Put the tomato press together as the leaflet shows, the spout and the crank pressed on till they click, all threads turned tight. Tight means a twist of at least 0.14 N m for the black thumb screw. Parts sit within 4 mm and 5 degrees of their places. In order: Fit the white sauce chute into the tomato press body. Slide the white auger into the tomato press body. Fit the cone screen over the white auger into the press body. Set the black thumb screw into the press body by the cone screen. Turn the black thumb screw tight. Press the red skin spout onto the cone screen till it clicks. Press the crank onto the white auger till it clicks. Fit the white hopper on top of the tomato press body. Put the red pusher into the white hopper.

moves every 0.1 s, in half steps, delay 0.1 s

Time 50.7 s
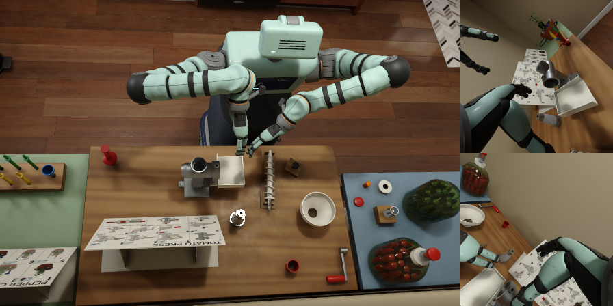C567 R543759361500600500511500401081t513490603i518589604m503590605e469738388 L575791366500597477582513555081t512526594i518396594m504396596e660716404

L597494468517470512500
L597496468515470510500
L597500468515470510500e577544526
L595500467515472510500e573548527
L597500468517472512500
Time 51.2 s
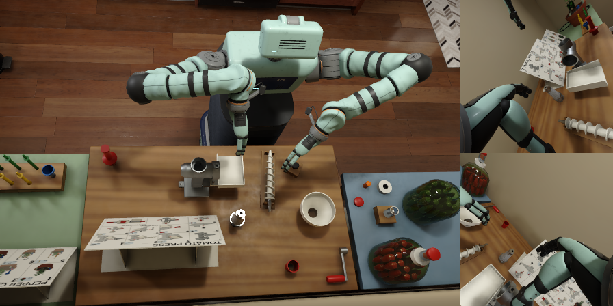C567 R543759361500600500511500401081t513490603i518589604m503590605e469738388 L601790358492599492562511578081t512526594i518396594m504396596e682725414

L597498468517470512500
L595498469515470510500
L588498471515474510500
L575498475514478509500
L561498480510480507500
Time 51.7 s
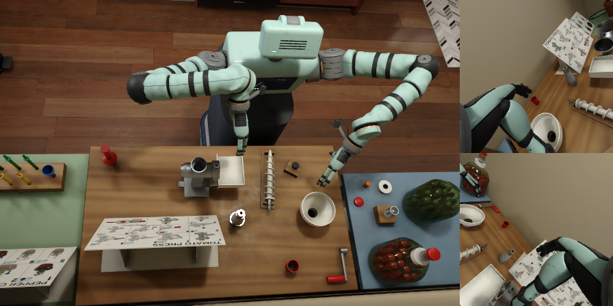C567 R543759361500600500511500401081t513490603i518589604m503590605e469738388 L627790349481598504539504592081t512526594i518396594m504396596e694735423

L541498488507486504500
L523496495504492501500
L510496499
L506496500500498500500
L503496500
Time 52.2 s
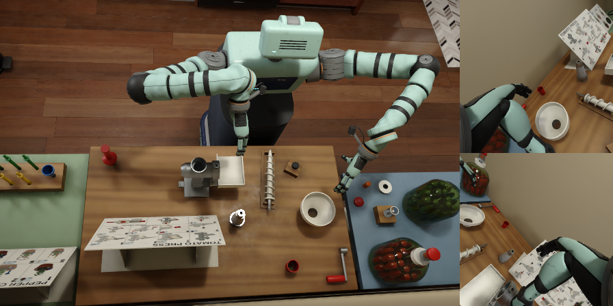C567 R543759361500600500511500401081t513490603i518589604m503590605e469738388 L635790346477597507530500595081t512526594i518396594m504396596e696736425

L503498500500498500500
L503498500
L504496501
hold
hold
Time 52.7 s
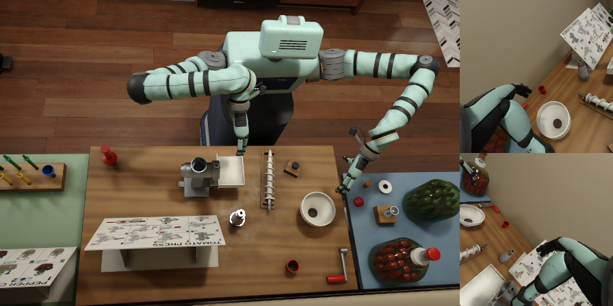C567 R543759361500600500511500401081t513490603i518589604m503590605e469738388 L636790346476597507529500596081t512526594i518396594m504396596e696737425

L499498501
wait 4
L497496503
hold
hold
hold
R501498501501502499500
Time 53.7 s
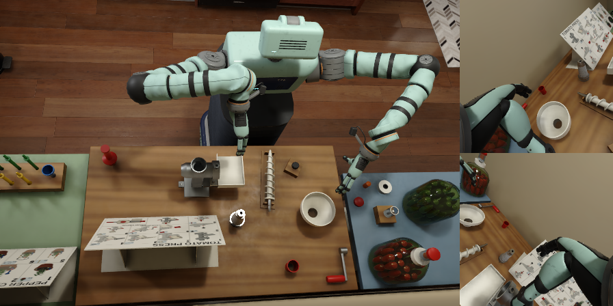C567 R543759361500600500511500401081t513490603i518589604m503590605e469738388 L636790346476597507529500596081t512526594i518396594m504396596e696737425

R511506497509506497500
R530522491519516493500
R550542483531528489500e549504453
R568562476543542490500e569504442
R583584476548556495500e592512431
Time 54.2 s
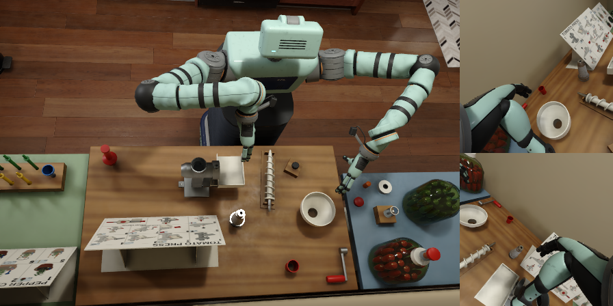C567 R551766358507598519495519402081t513490603i518589604m503590605e475738382 L636790346477597507529500596081t512526594i518396594m504396596e696737425

R591604482548570504500e612522429 L500498503
R592622489544580516500e627534433
R588638496535586528500e638542445
R575644506522588537500e641552459
R561640514508584545500e635556476
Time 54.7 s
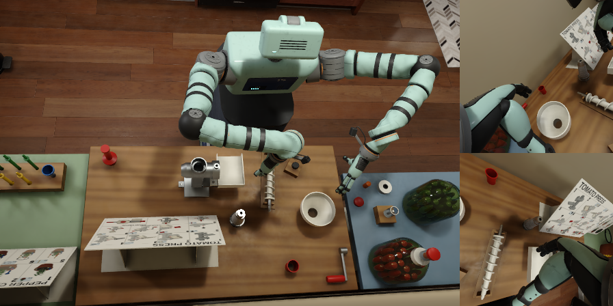C567 R576799355520587546430545445081t513490603i518589604m503590605e507745364 L636790346477597507529500596081t512526594i518396594m504396596e696737425

R545628521493574548500e627556491
R531610523485564545500e612550504
R521586522482550539500e590548510
R512564519482536531500e568540513
R507540513485524520500e544526511
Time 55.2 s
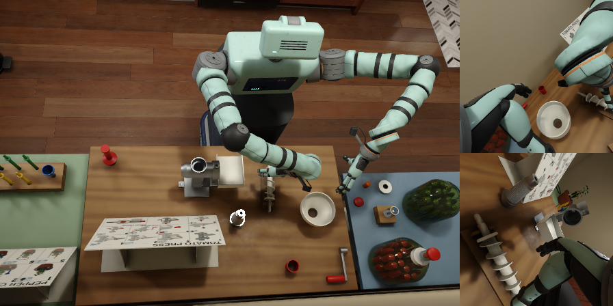C567 R587832360504596528400504500081t513490603i518589604m503590605e543761363 L636790346476597507529500596081t512526594i518396594m504396596e696737425

R501516507491512508500e523512506 Le496494496
hold
hold
hold
hold
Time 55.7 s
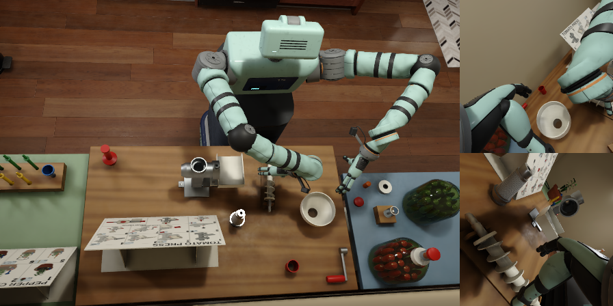C567 R587835360501597524400500506081t513490603i518589604m503590605e545762364 L636790346476597507529500596081t512526594i518396594m504396596e696736425

hold
hold
R496494504
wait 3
R497518508t500505501i500495501m500495500
R497540517t500510501i500490501m500489500
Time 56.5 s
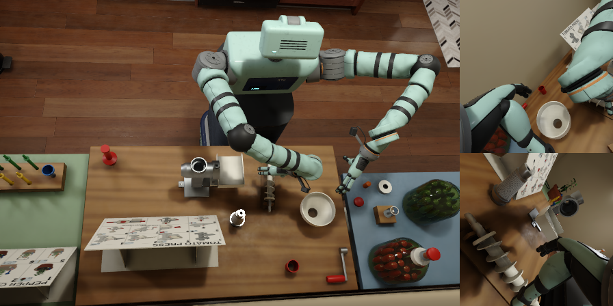C567 R587835360501597524400500506081t513490603i518589604m503590605e545763364 L636790346476597507529500596081t512526594i518396594m504396596e696736425

R495544518t500511501i500488501m500488500
R497540514t500512500i500489500m500488500
R497532511t500504500i500498500m500499500
R498522510t500513500i500493500m500496500
R499510504t500502500i500498500m500497500
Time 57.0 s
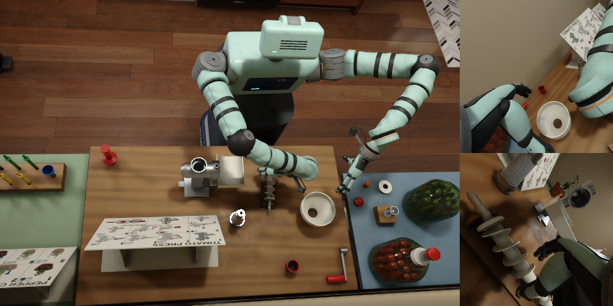C567 R586846364501597524400500506060t513504605i518575606m503577605e546771363 L636790346476597507529500596081t512526594i518396594m504396596e696736425

Rt500510500i500494500
R497498503t500497500i500501500
Rt500501500i500498500m500498500
Rt500503500i500496500m500495500
Rt500504500i500496500m500495500
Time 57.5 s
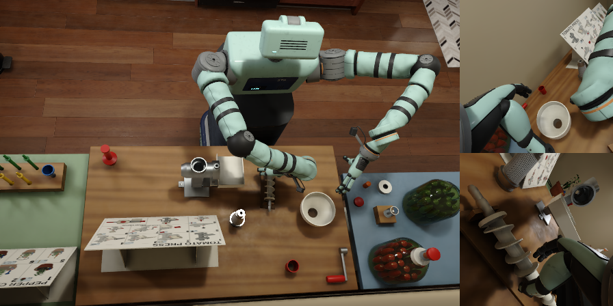C567 R586847364501597524400500506050t513509605i518571606m504572605e546771363 L636790346476597507529500596081t512526594i518396594m504396596e696736425

Ri500496500m500495500
Rt500504500i500495500m500495500
Ri500495500m500495500
Rt500504500i500494500m500495500
Rt500504500i500494500m500495500
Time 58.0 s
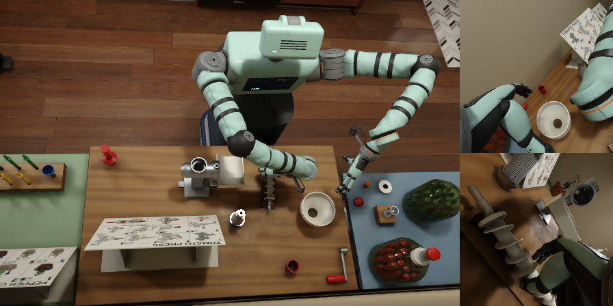C567 R587847364501597524400500506038t513514605i518564606m504565605e546771363 L636790346476597507529500596081t512526594i518396594m504396596e696736425

Rt500504500i500494500m500495500
Rt500505500i500494500m500495500
Rt500505500i500493500m500495500
Rt500501500i500498500m500495500
Rm500495500
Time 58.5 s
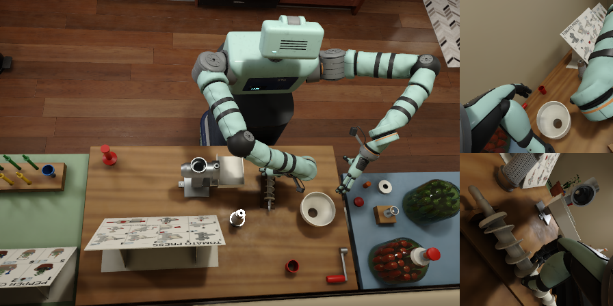C567 R587847364501597524400500506025t513519605i518556606m504558605e546771363 L636790346476597507529500596081t512526594i518396594m504396596e696736425

Rm500495500
Rm500495500
Rm500494500
Rm500494500
Rt500508499i500495499m500498499
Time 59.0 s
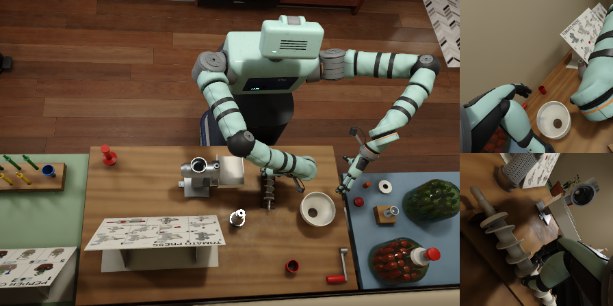C567 R586847364501597524400500505022t513519605i518556606m504551606e546771363 L636790346476597507529500596081t512526594i518396594m504396596e696736425

Rt501519495i500488496m500496497
Rt503528490i499483494m500493495
Rt503528489i499485494m500489494
Rt502519494i499490497m501491496
Rt502519494
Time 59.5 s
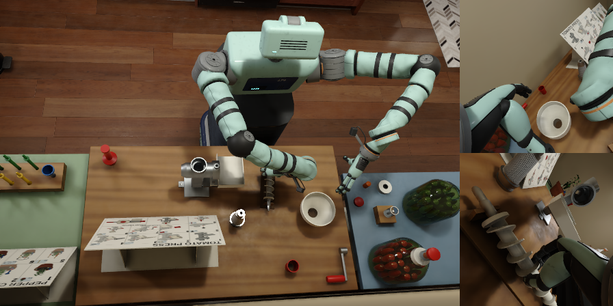C567 R587847364501597524400500505016t512523604i518552605m503551605e546771363 L636790346476597507529500596081t512526594i518396594m504396596e696736425

Rt503522492i499488495m501490495
hold
R499494501t502518494i499490496m500491496
R499478501
R499458501
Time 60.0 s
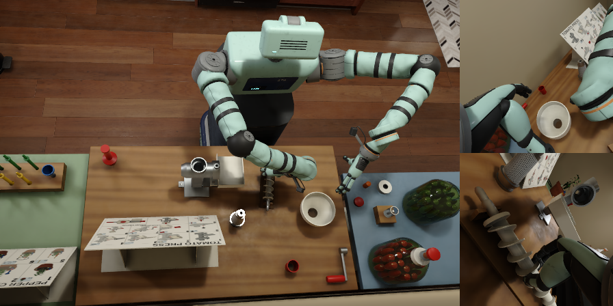C567 R587847364501597524400500505016t513523604i517552605m503551605e546771363 L636790346476597507529500596081t512526594i518396594m504396596e696736425

R497444503t502520493
R497436503500504500500t502522492i500488496m501491496
R497446503496514499500t502525491i500486495m501490496
R496460501494526497500t501525490i500485494m501490495
R496466501496532496500
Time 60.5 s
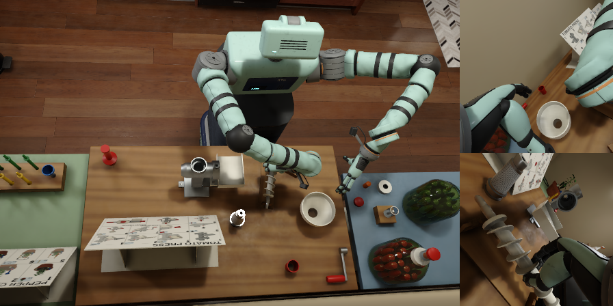C567 R587833364504597522401501513016t513523604i518552605m503551605e542761363 L636790346476597507529500596081t512526594i518396594m504396596e696736425

R496468501496534496500m501489495
R494466503496536496500
R496466504494536494500e465510489
R496466504494536494500
R496468501496536496500
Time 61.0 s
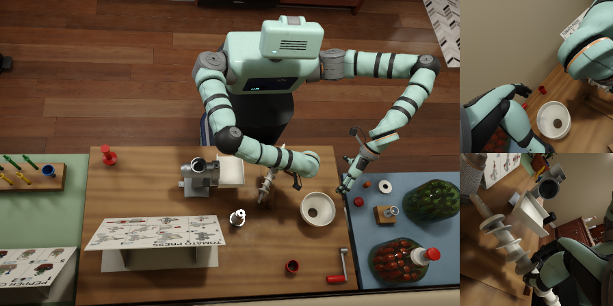C567 R586825364514598515409507542016t513523604i519552605m504551605e534762361 L636790346476597507529500596081t512526594i518396594m504396596e696736425

R496468501496536496500
R496466501494536494500
R493466501494536494500
R492468500494536494500
R489474494496536496500
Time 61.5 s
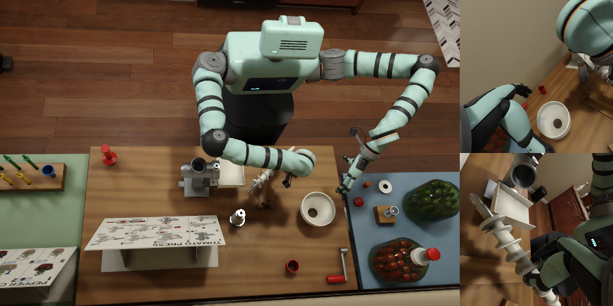C567 R586817364522597504430513570016t513523604i519552605m504551605e524763359 L636790346476597507529500596081t512526594i518396594m504396596e696736425

R485478487497536494500
R483482483494534494500
R482488484494534494500
R476492490496536496500
R472494497496536496500
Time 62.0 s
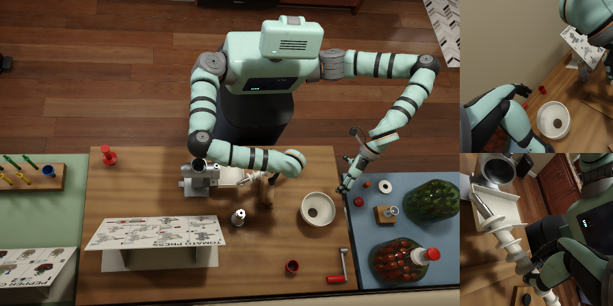C567 R582812359527596490462521590016t513523604i519552605m504551605e510767359 L636790346476597507529500596081t512526594i518396594m504396596e696736425

R472496499496534496500
R474500502496530496500
R479502504496524496500
R483502502497518497500
R490500501
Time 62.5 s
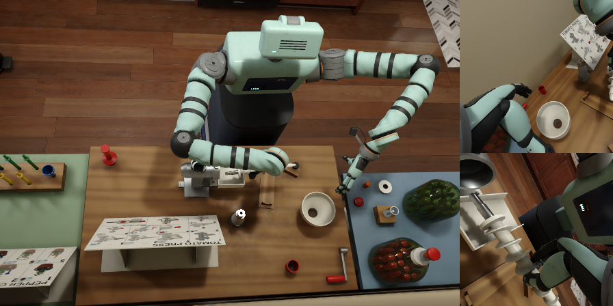C567 R575812358526594478489525596016t513523604i519552605m504551605e499772360 L636790346476597507529500596081t512526594i518396594m504396596e696736425

R496498501500504500500
hold
R497498503
R497498503500502500500
R497496503
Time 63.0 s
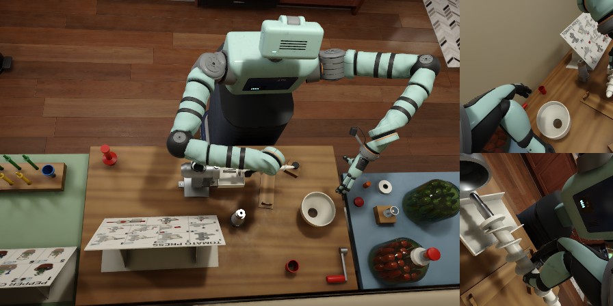C567 R575813358526594477493525596016t513523604i519552605m504551605e498772361 L636790346476597507529500596081t512526594i518396594m504396596e696736425

R497496503
R497496503499502501500
hold
hold
R494498503500500506500
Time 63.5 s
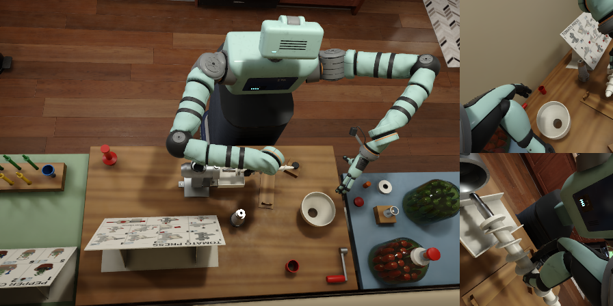C567 R574813358525594476494526596016t513523604i519552605m504551605e497772361 L636790346476597507529500596081t512526594i518396594m504396596e696736425

R490498501498500513500
R482498501498500516500
R473498501498500513500t502525490
R462498501
R453498500500500503500
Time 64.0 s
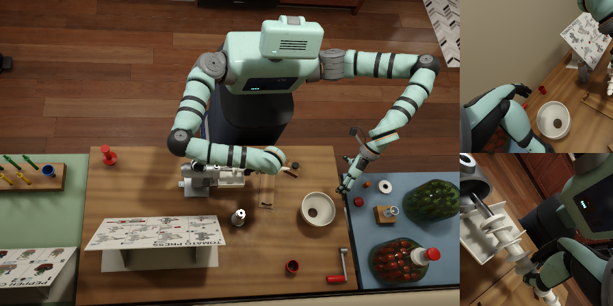C567 R570813358516596475492526596016t513523604i519552605m504551605e498769361 L636790346476597507529500596081t512526594i518396594m504396596e696736425

R450496500
R453496500
R465496501
R477496500
R487496501
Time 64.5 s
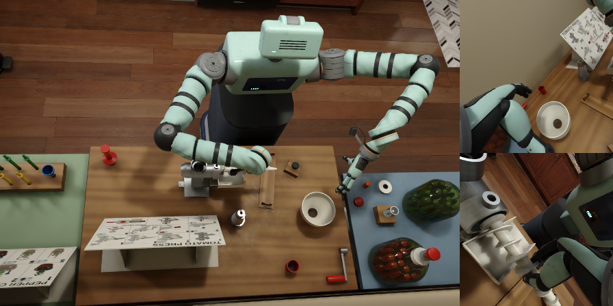C567 R558813357515596475492526596016t513523604i519552605m504551605e487768365 L636790346476597507529500596081t512526594i518396594m504396596e696736425

R493498501
hold
hold
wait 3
R500496503
hold
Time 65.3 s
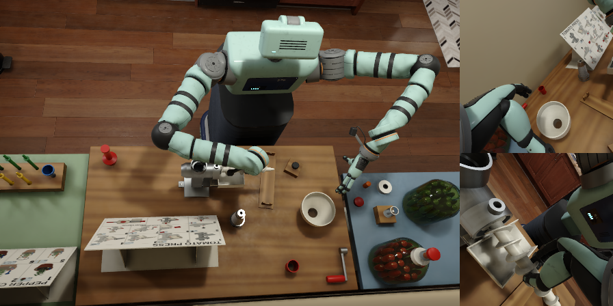C567 R557813357515596476492526596016t513523604i519552605m504551605e486768365 L636790346476597507529500596081t512526594i518396594m504396596e696736425

hold
R493496501
R487496501500498500500
R483498502
R482498501
R482496501
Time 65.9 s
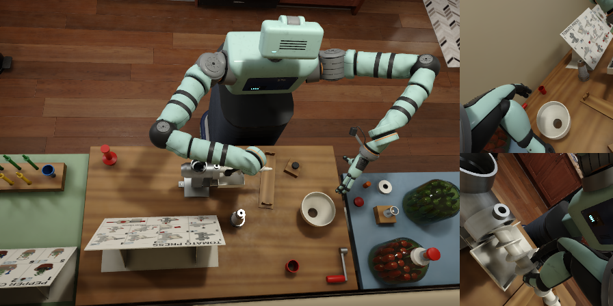C567 R554814357515596476491526596016t513523604i519552605m504551605e484767366 L636790346476597507529500596081t512526594i518396594m504396596e696736425

R479496501
R473496501
R467496501
R465496501
R465496501
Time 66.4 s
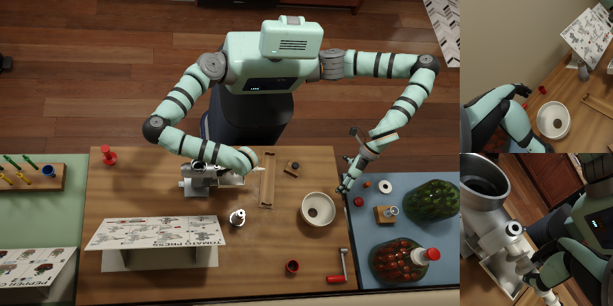C567 R547813356515596476491526596016t513523604i519552605m504551605e479766369 L636790346476597507529500596081t512526594i518396594m504396596e696736425

R470496501
R476498501
R484498501
R493496501
hold
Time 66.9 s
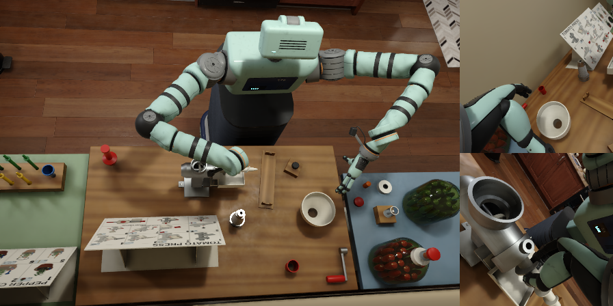C567 R541814356515596476491526596016t513523604i519552605m504551605e473765373 L636790346476597507529500596081t512526594i518396594m504396596e696736425

hold
R500498503t502519494i498489496m500491496
Rt501507499i499496499m500497499
Rt500499500i500501500m500501500
Rt500499500i501501500
Rt500499500i501502500m500502500
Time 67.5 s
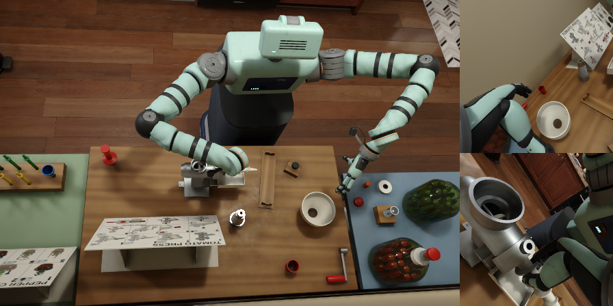C567 R541814356515596476491526596019t514521605i519553605m504552605e473765373 L636790346477597507529500596081t512526594i518396594m504396596e696736425

Rt500498500i500502500m500502500
Rt500495500i500506500m500508500
Rt499491499i499511500m500515499
Rt499488500i499515500m500521499
Rm499514499
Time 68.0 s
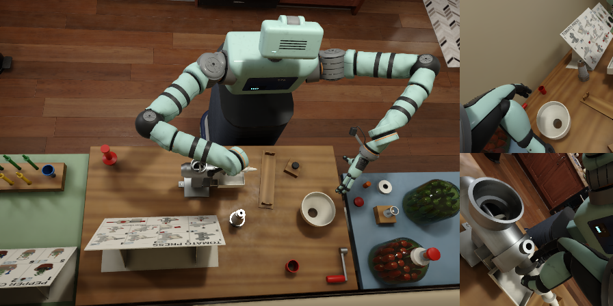C567 R541814356515596476491526596030t513517604i519559605m504560605e473765373 L636790346476597507529500596081t512526594i518396594m504396596e696736425

Rt500495500m499505500
hold
R503498503m500498501
R516500502500500494500
R531504501500500489500
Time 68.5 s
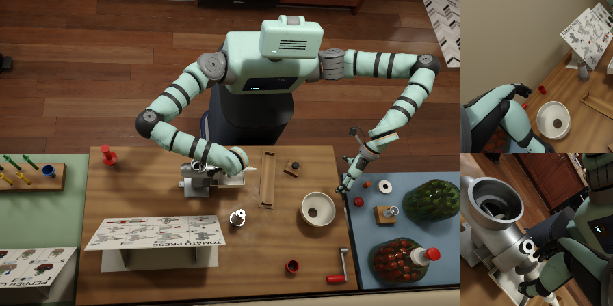C567 R541814356515596476491526596050t513508604i518570605m503572605e474765373 L636790346477597507529500596081t512526594i518396594m504396596e696736425

R540506501500500489500
R538504502500502489500
R530502502499502490500
R518500502499500493500
R508500503
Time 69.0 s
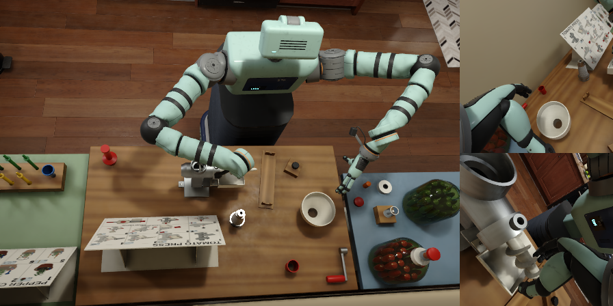C567 R551815356524594476494527596050t513508604i518570605m504571605e478770369 L636790346476597507529500596081t512526594i518396594m504396596e696736425

R501498501501500499500
hold
Rt500503500i500497500m500497500
R500498503t500506500i500495500m500495500
Ri500495500m500495500
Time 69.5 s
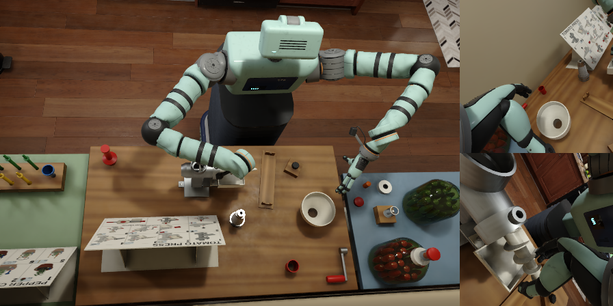C567 R552816356525594476494526596048t513509604i518569605m504570606e478770369 L636790346476597507529500596081t512526594i518396594m504396596e696736425

Rt500505500i500495500m500495500
Rt500504500i500495500m500495500
Rt500504500i500495500m500494500
Ri500495500m500494500
Rt500504500i500495500m500494500
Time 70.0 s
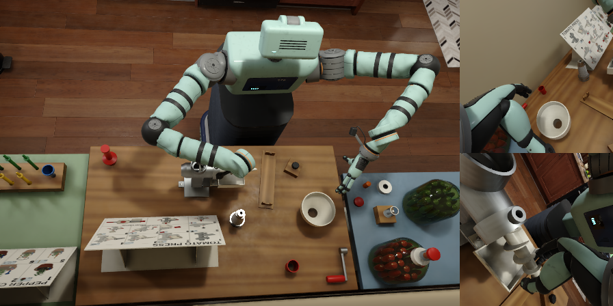C567 R552816356525594476494526596034t513516604i518562605m504562606e478770369 L636790346476597507529500596081t512526594i518396594m504396596e696736425

Ri500495500m500494500
Rt500504500i500495500m500494500
Rt500499500i500495500m500499499
Ri500495500
Ri500495500
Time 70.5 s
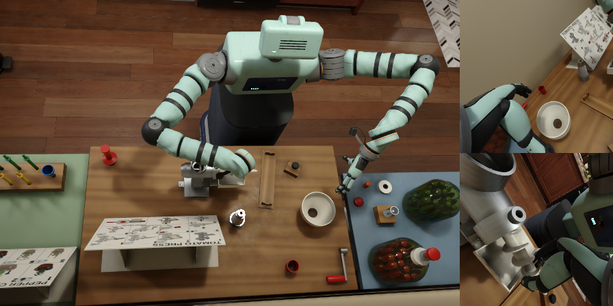C567 R552816356525594476494526596026t513518605i518555605m504557606e478770369 L636790346476597507529500596081t512526594i518396594m504396596e696736425

Ri500495500
Rt500504500i499499500
Rt501511498i499496498m500497499
Rt501517497i499492497m500496499
Rt501517496i500490496m500495499
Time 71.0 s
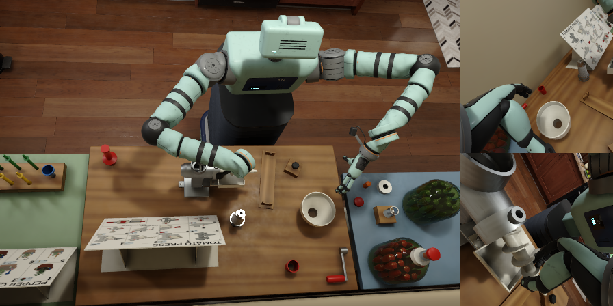C567 R552816356525594476494526596024t513518605i518552606m504557605e478770369 L636790346476597507529500596081t512526594i518396594m504396596e696736425

R497496503t501517496i500489496m500494498
R494494503i499488496m500493498
R489490503
R482490501i499489496
R476494501
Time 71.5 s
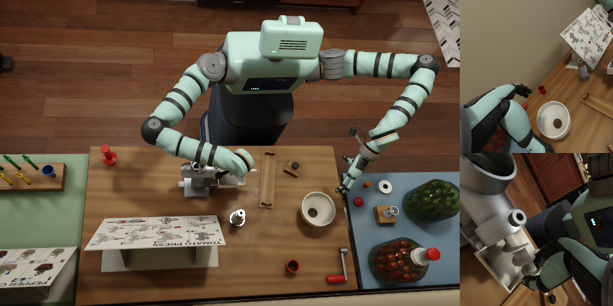C567 R550815356526594476494526596022t512519604i517551605m503556605e476769370 L636790346476597507529500596081t512526594i518396594m504396596e696736425

R473498501
R470496501
R472496502
R473498501
R477498500
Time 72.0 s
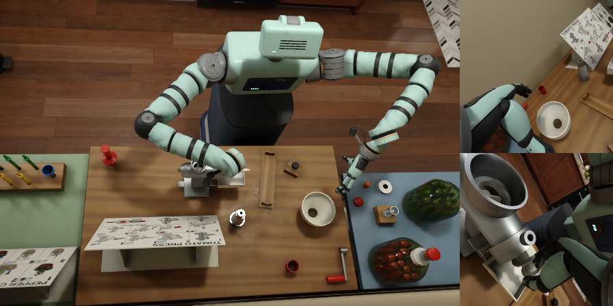C567 R543815355526594476494526596022t511519604i518551605m503555605e471768375 L636790346476597507529500596081t512526594i518396594m504396596e696736425

R484496501t504517496m500495499
R489496503
R490498501
hold
hold
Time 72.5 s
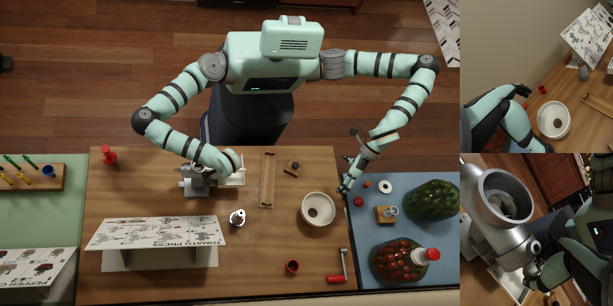C567 R541814355526594476494526596021t511520604i517551605m504554605e469768376 L636790346476597507529500596081t512526594i518396594m504396596e696736425

hold
Rt503509498i500494498m500499499
Rt501500500i500499500m500501500
Rt500499500i500501500
Rt500498500i500501500m500502500
Rt500498500i500502500m500503500
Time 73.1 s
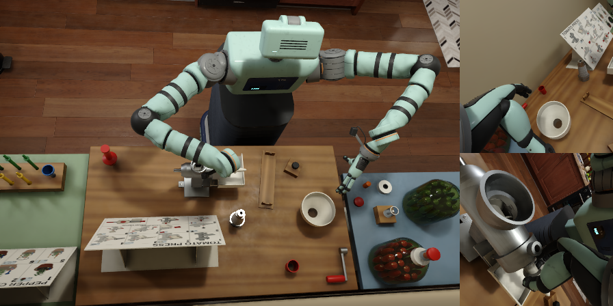C567 R540814355526594476494526596023t510518604i516553606m504554605e469768376 L636790346476597507529500596081t512526594i518396594m504396596e696736425

Rt500497500i501503500m500503500
Rt501493500i501513500m500509501
Rt502491500i502518499m500512501
Rt502494500i502518498
Ri501509499
